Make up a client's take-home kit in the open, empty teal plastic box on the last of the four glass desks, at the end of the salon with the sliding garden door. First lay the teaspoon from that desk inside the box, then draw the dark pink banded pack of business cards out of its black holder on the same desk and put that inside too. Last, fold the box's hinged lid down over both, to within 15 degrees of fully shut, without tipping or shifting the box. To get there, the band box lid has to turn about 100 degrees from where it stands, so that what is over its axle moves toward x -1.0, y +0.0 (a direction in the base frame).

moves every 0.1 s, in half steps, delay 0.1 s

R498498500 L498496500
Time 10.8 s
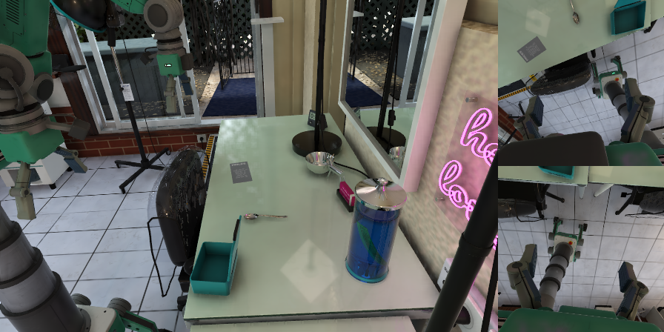C532 R409580358500600500484500401116e356480309 L449573446500600500484500401116e376477460

B501500495
B505500482
L498498498 B509501466
R500498496 B513501451
B516500440
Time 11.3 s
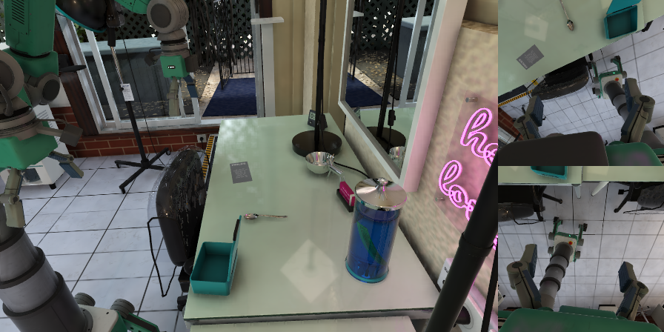C532 R408580352500600500477500403116e353480307 L455573437500600500477500403116e381477457

B518500434
B518500433
B516501437
B514501446
B511501459
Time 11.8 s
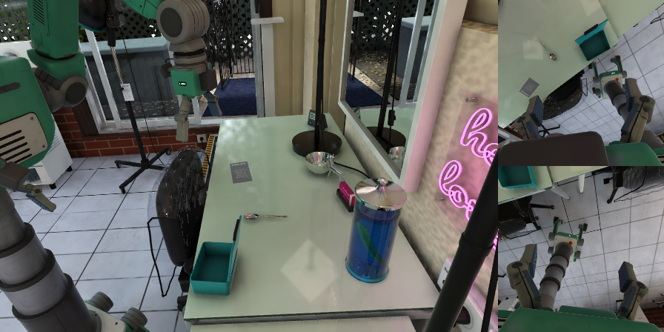C532 R403580329500600500455500411116e339480299 L469573400500600500454500411116e401477438

B506500476
B504501489
B509504486
B519509470
B530513453
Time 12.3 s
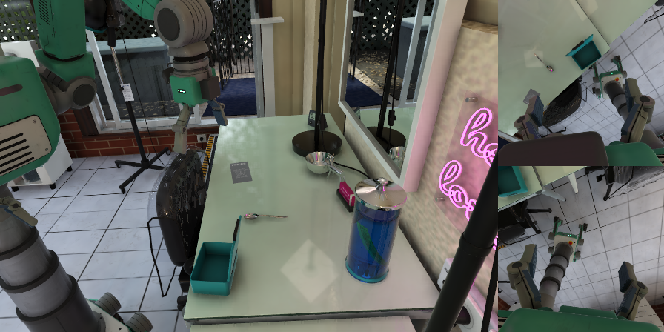C532 R400579322500600500447500415116e334480297 L472572387500600500447500415116e409477429

B538515442
L506502502 B542516437
B541516438
B535514445
B526510459
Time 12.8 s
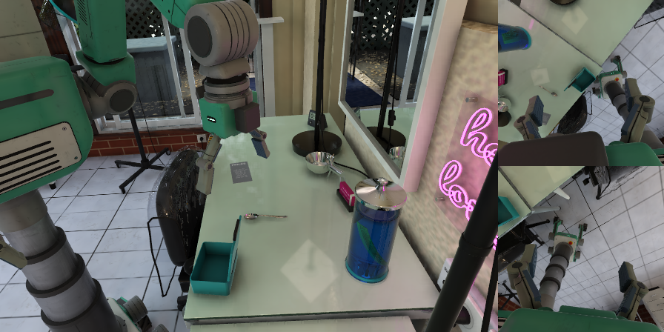C532 R406580304500600500430500429116e334480295 L490573352500600500430500429116e435477408

B516506475
hold
hold
hold
hold
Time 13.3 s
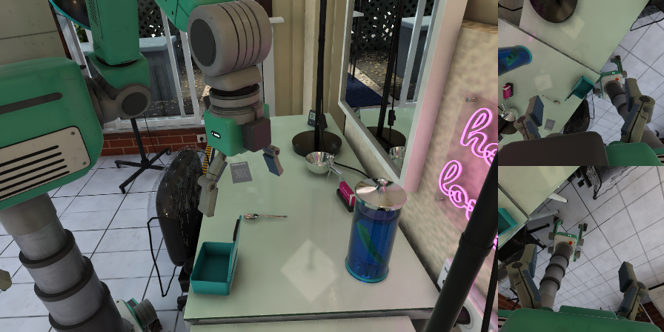C532 R405580299500600500425500433116e333480293 L492572341500600500425500433116e443477398

hold
hold
hold
hold
hold
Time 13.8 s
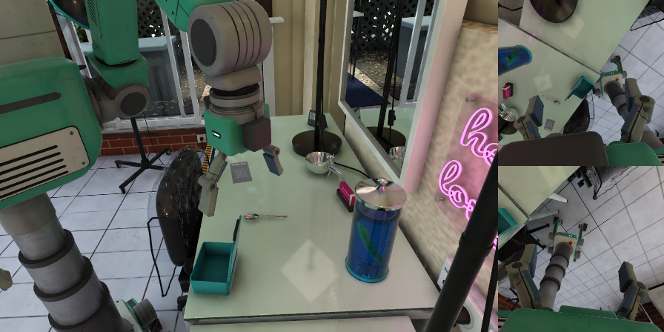C532 R406580299500600500425500433116e333480294 L492573341500600500425500433116e444477398

hold
R498494500 L498494500
R498486502e504492498 L498486502e504492496
R498472502e506476498 L498472502e504478496
R498460502e504464498 L498458502e504464496
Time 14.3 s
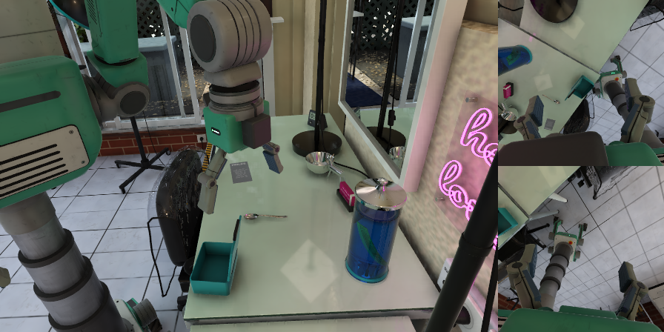C532 R406578299500600500425500433116e333479294 L492571341500600500425500433116e444476399

R498450502e502460498 L498448502e504460498
R498446500e500460498 L498446500e502460498
R498452500e502462496 L496452500e504462496
R498458500e504462496 L496458500e504462494
R498456502e504460498 L498454502e504462496
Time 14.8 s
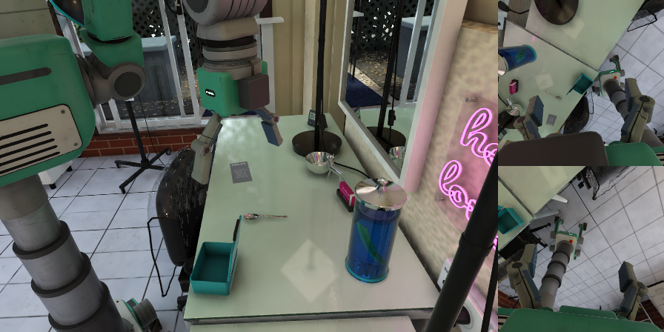C532 R406565299500600500425500433116e333468294 L492558341500600500425500433116e443465399

R498456502e504462498 L498454502e504462496
R496456502e504462496 L498456502e506462496
R496456500e504462496 L498456502e506462496
R498456500e504462498 L498456500e506462496
R498458500e506462498 L498458500e506464494
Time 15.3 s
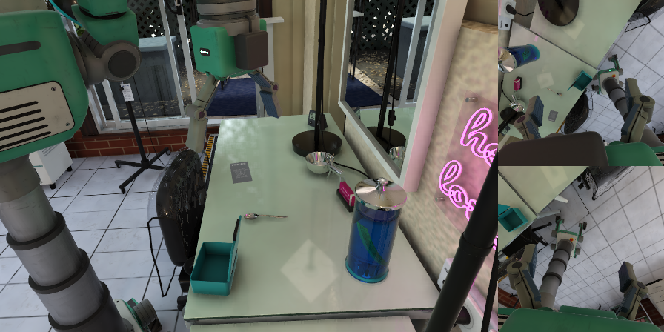C532 R405554299500600500425500433116e332457294 L492547341500600500425500433116e443454399

R498458502e506462498 L496458502e504464494
R498462502e508464496 L496462502e506464494
R498472502e512468493 L498472502e507468492
Re510484495 L498486502
hold
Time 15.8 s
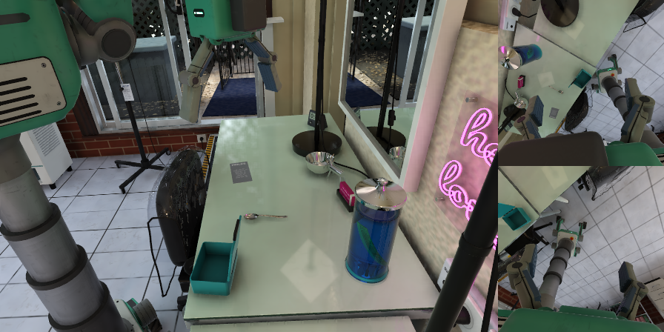C532 R406545299500600500425500433116e333446294 L492538341500600500425500433116e444443399

hold
hold
R496494502
L498498502
L497512514500496500500
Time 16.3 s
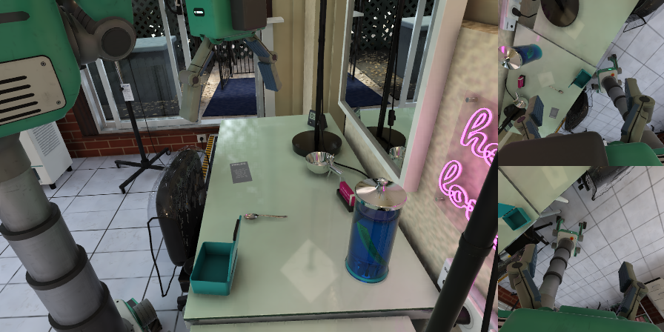C532 R405545299500600500425500433116e333446294 L492538341500600500425500433116e444442399

L498528530500492498493
L497546546498488496500
L496560560498486496488
L496570568498484496500
L496572570498482496485
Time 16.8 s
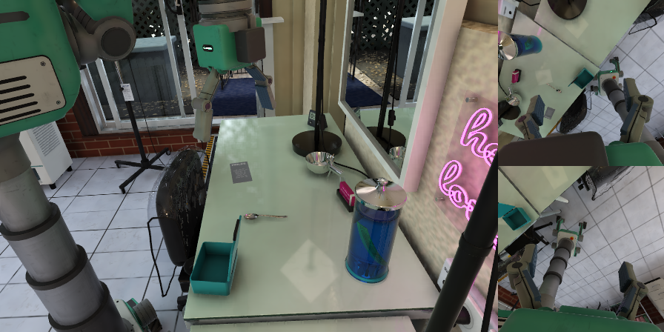C532 R405545299500600500425500433116e333446294 L492550352502600499432501426106e444442400

L496574572500482496500
L496574572500482494495
L496574570498482494500
L496572570498482496495
L496574570500482496500
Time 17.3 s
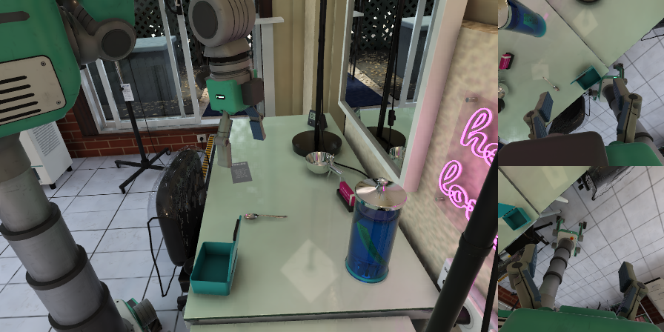C532 R405545299500600500425500433116e333446294 L492572371506600498446501416090e451445400

L496574570500482494495
L496574570498482494500
L496572570498482496495
L496572572500482496500
L496574570500482494495
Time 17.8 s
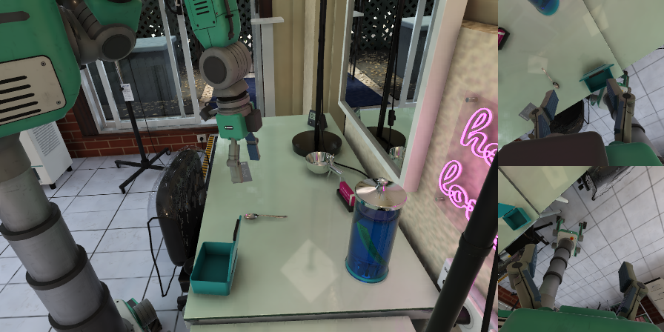C532 R406545299500600500425500433116e333446294 L492593390510599498461502408079e467454399

L496574570500482494500
L494572570498482496495
L494572570498482496500
L496574570500482494495
L496574570500482494500
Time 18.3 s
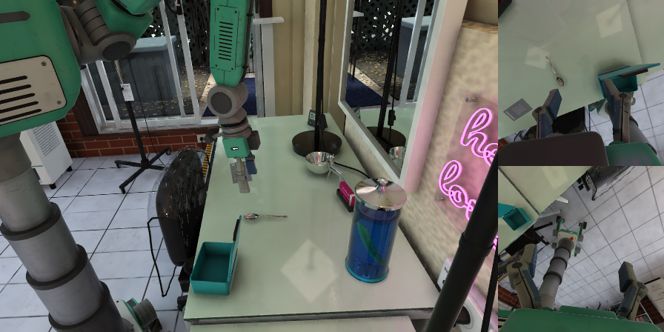C532 R406545299500600500425500433116e333446294 L492614410514599498477502403065e489473405

L494572568498482496495
L494572568498482496500
L496572570500482494496
L496570566500484494500
L496566562498484496497
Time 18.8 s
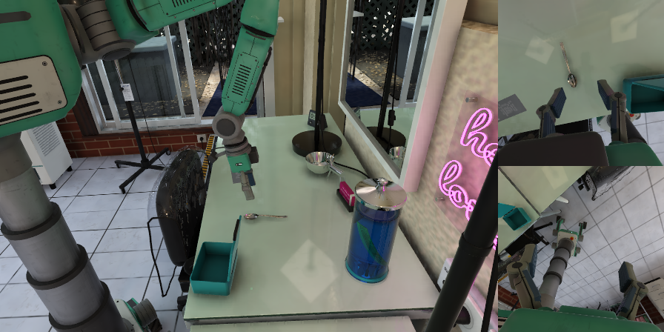C532 R406545299500600500425500433116e333446294 L491635429519598500494501400055e505498420

L495552552498486498500
L496536538498490498500
L495518518500496498500
L498506504
hold
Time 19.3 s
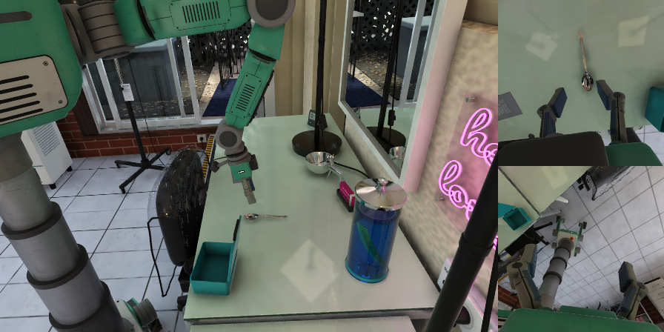C532 R406545299500600500425500433116e333446294 L491647439521598501503500400052e509514434

L498498498
hold
hold
hold
hold
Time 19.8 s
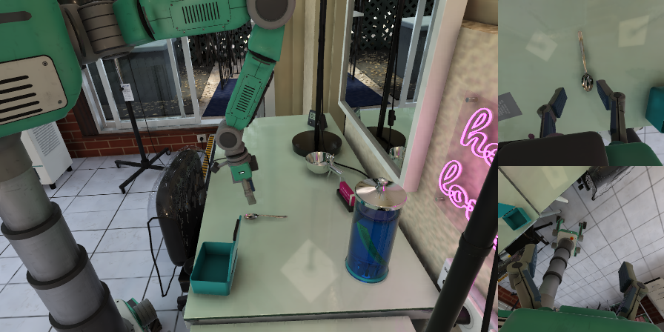C532 R406545299500600500425500433116e333446294 L491647439521598501503500400052e509514433

hold
hold
L496494500
L496492500
L496494500
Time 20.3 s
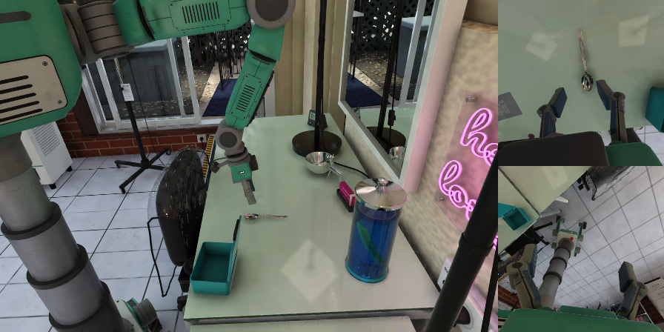C532 R406545299500600500425500433116e333446294 L491647439521598501503500400052e509514433

hold
hold
L510512495500502500488
L523528491500504500474
L535546486500506500500
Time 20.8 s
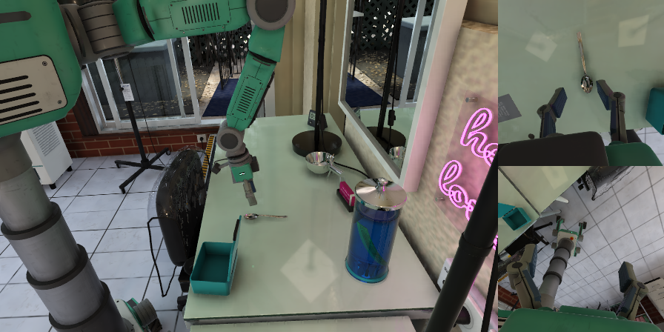C532 R406545299500600500425500433116e333446294 L493649438521598500502500400052e509515433

L537556486500508500500
L526554492
L512546497
L504532500
L502520500
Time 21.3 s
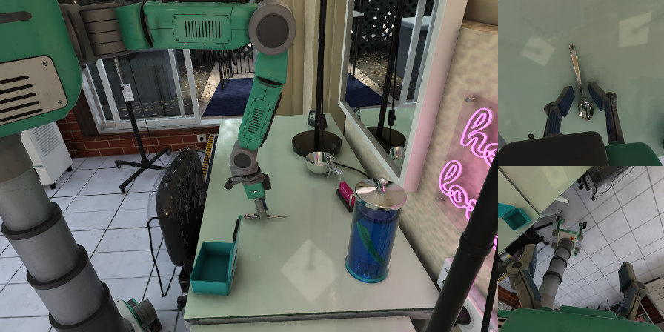C532 R406545299500600500425500433116e333446294 L500663436520598500498500400026e509527430

L500508500
hold
hold
L498496502500500498474
hold
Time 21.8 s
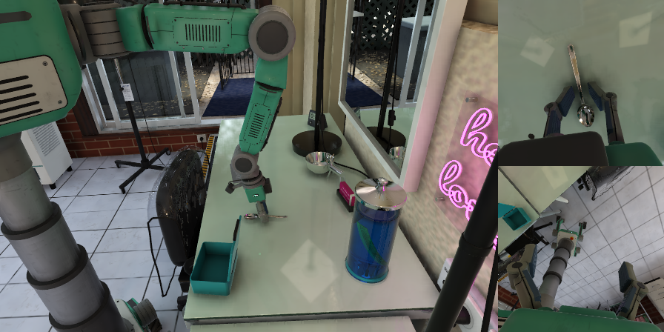C532 R406545299500600500425500433116e333446294 L501665436521598500498500400026e509530430

hold
hold
hold
hold
hold
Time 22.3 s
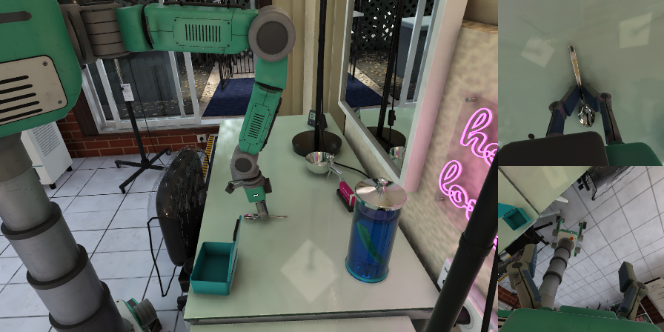C532 R406545299500600500425500433116e333446294 L501665436521598500498500400006e509530430

hold
L498474500
L496452498
L494428496
L488414495500502500500
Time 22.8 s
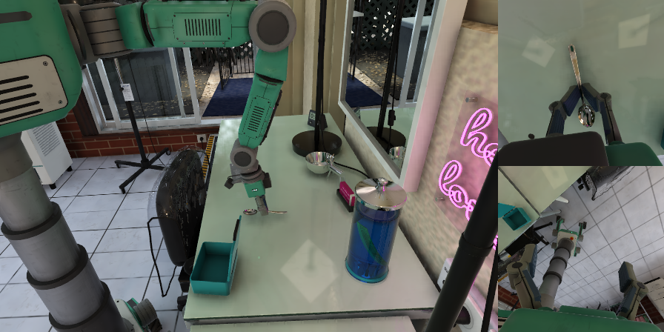C532 R406545299500600500425500433116e333446294 L500659436521598500498500400006e509525430

L477426489500510498500
L465448482500518498500
L457470479498528496500
L454484475498534496500
L448490473498534496500
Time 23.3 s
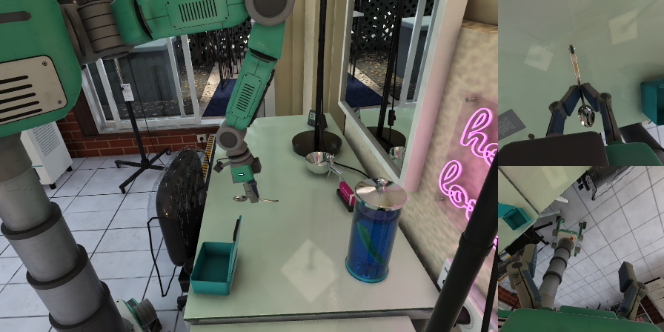C532 R406545299500600500425500433116e333446294 L493645432523597495482499402006e508512428

L444492469498534496500
L442492469498536496500
L442492469496536496500
L442492469496534496500
L444492469498534496500
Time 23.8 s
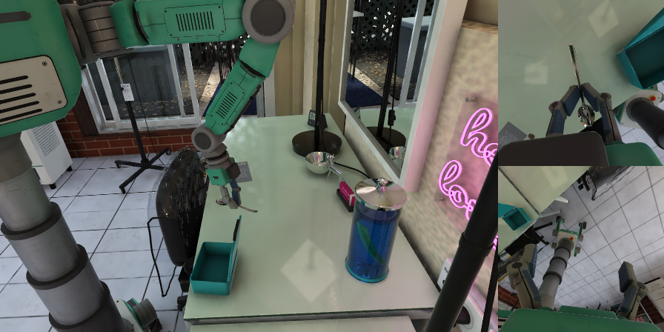C532 R406545299500600500425500433116e333446294 L478643423523596485451498413006e508519417

L452492469498536496500
L458492465498536496500
L461494454498534498500
L464494442498532498500
L475494421498530496500
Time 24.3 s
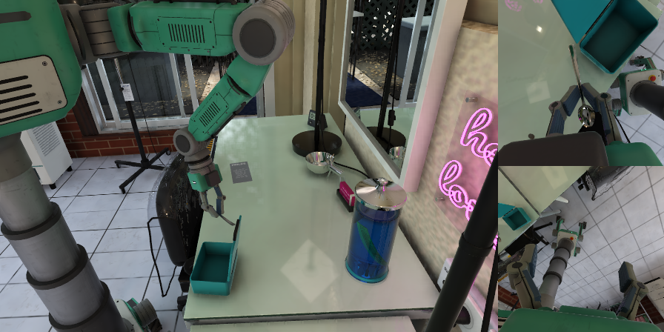C532 R406545299500600500425500433116e333446294 L466642413519595476425498433006e504525403

L486492407498528496500
L496492402498526498500
L502494408498522498500
L504496428498518498500
L503496450498514498500
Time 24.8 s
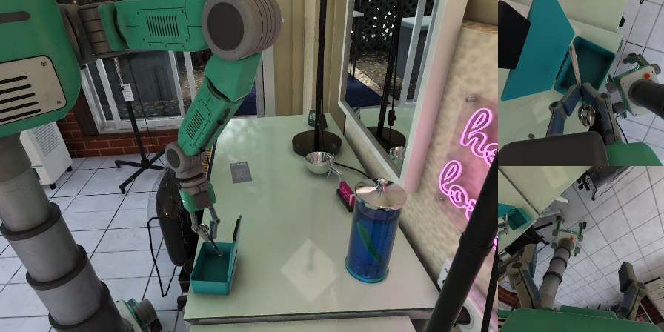C532 R406545299500600500425500433116e333446294 L464641389515594470412500453006e494519383

L502498474
hold
L498500500
hold
hold
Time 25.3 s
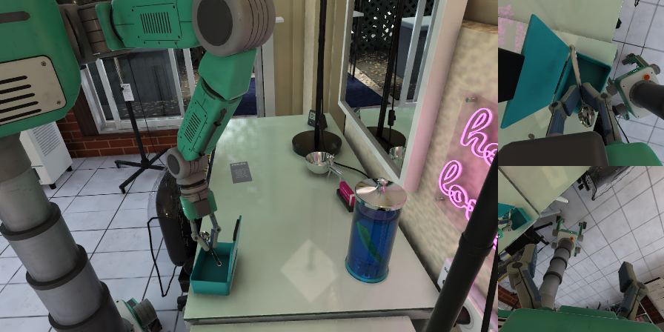C532 R406545299500600500425500433116e333446294 L465642384514594469410500457006e492517379

hold
L502514502e504516506
L504534502500502500500e506530504
L504544502502502500500e502538496
L500544502506502502500e496536494
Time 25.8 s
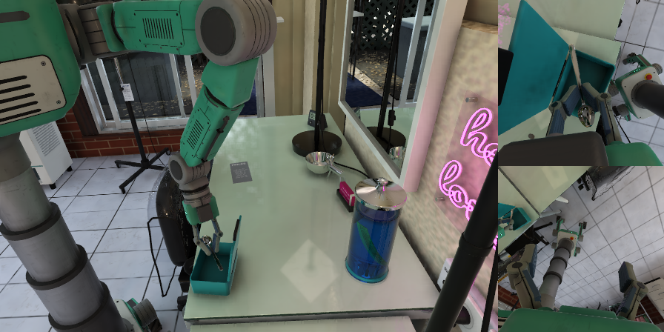C532 R406545299500600500425500433116e333446294 L466647384514594469409500458006e492520380

L498538502510500503500e493524490
L498532502514500505500e487514483
L498530502519500509500e480504473
L498526500523500511500e474500468
L498524498521500509500
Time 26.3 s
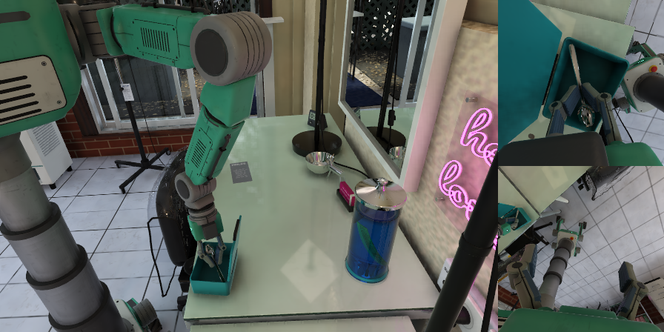C532 R406545299500600500425500433116e333446294 L466658384508598481409500458006e490527376

L496522500518500507500
L496518500514500507500
L498516500510500505510
L500512500506500502509
L498506500
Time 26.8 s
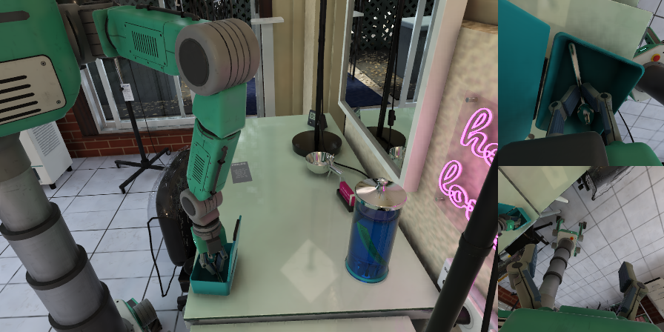C532 R406545299500600500425500433116e333446294 L466664384502600495409500458006e484529371

L498500500500500500500
hold
hold
hold
hold
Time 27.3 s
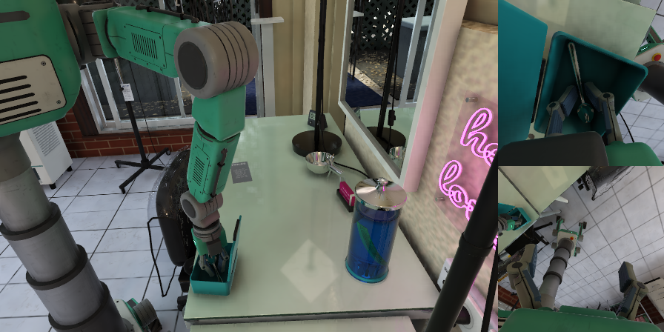C532 R406545299500600500425500433116e333446294 L466664384502600495409500458015e484529370

L498476500
L498452500
L498432500
L498422506500500500503
L502426530500502500500
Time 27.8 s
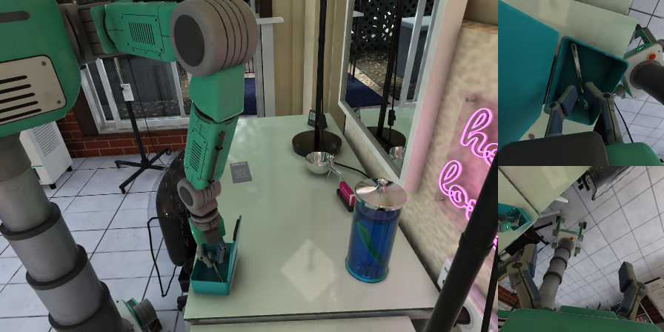C532 R406545299500600500425500433116e333446294 L466654384502600495409500458015e484521370

L506440558502506500507
L509462582502508502500
L512478597502510502511
L518486603502510500500
L526486601502508500504
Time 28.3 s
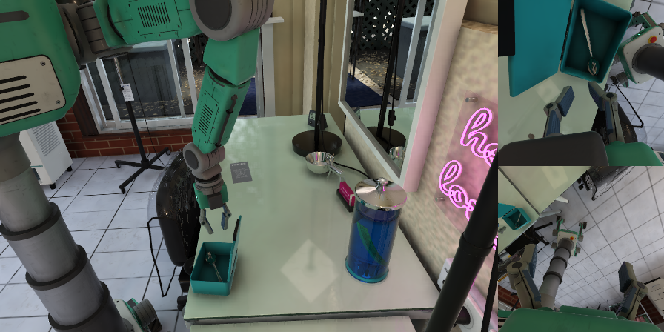C532 R406545299500600500425500433116e333446294 L469642403501600496407500464027e492510381

L540488592502508500500
L557490581502508500500
L574494564502506500500
L585496551502504500504
L593496540502504500500
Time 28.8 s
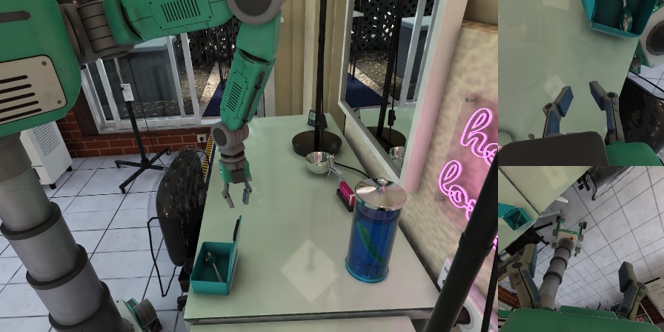C532 R406545299500600500425500433116e333446294 L485641424501600497404500471034e503507403

L594496534502504500500
L596498530502504500500
L596498530502504498504
L596498532502504498500
L596498532
